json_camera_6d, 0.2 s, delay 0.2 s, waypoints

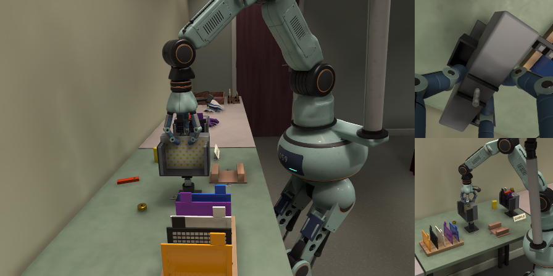R -70 4 805, 3 94 35, -7 35 -93, 37, tips 0 -30 146, 19 15 144, -19 15 144. Base. Camera 1222, -4 -95 -31
{"arm": {"position": [-0.070, 0.004, 0.805], "rotation": [0.997, -0.006, -0.080, -0.073, 0.350, -0.934], "gripper": 0.037, "thumb": [0.000, -0.030, 0.146], "index": [0.019, 0.015, 0.144], "middle": [-0.019, 0.015, 0.144]}, "base": [0.000, 0.000, 0.000]}

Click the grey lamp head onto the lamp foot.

{"arm": {"position": [-0.071, 0.011, 0.811], "rotation": [0.997, -0.005, -0.080, -0.073, 0.351, -0.933], "gripper": 0.022, "thumb": [0.000, -0.004, 0.135], "index": [-0.003, -0.002, 0.130], "middle": [0.004, -0.002, 0.130]}, "base": [0.000, 0.000, 0.000]}
